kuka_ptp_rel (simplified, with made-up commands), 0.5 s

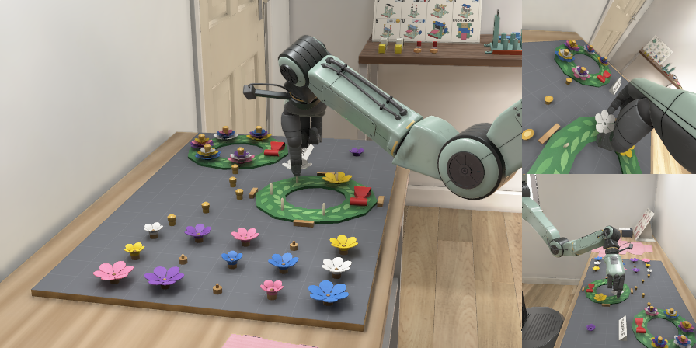R joints 27 40 77 -32 -93 49, 654 -408 64, 0 -3 -100, 9 -100 3, 30, tips 19 22 148, 20 89 150, 8 53 88, -14 49 78. Torso joints 544. Camera 461 947 550, 18 -92 -35, -98 -18 -3

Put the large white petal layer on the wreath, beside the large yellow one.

PTP_REL {A1 -0.06, A2 -0.68, A3 -1.62, A4 0.01, A5 1.93, A6 1.26}
GRIP(28.4)
SET_index({index_x 0.1, index_y -1.0, index_z 0.1})
